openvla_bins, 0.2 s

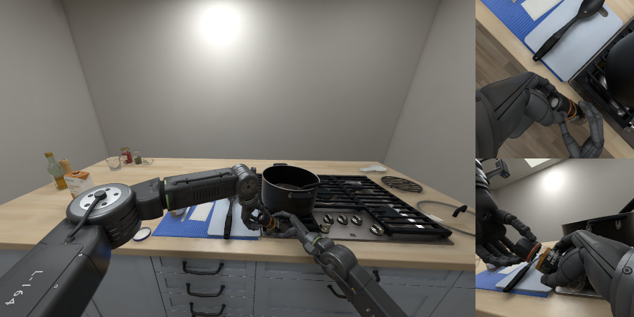R 132 237 564, -81 26 53, 19 -74 65, 48, tips 12 9 104, 17 69 106, 4 69 105, -11 69 103, -23 70 92. L 87 205 547, 76 56 32, 64 -59 -50, 33, tips 13 -17 104, 18 -63 105, 4 -63 105, -10 -57 102, -23 -59 91. Camera 543, 0 -93 -36

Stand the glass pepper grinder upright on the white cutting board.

133 126 125 128 128 128 177 129 124 128 128 133 128 128 133 128 128 133 128 128 133 127 128 128 128 128 128 128 58 128 128 128 128 127 129 128 128 128 128 128 128 128 128 128
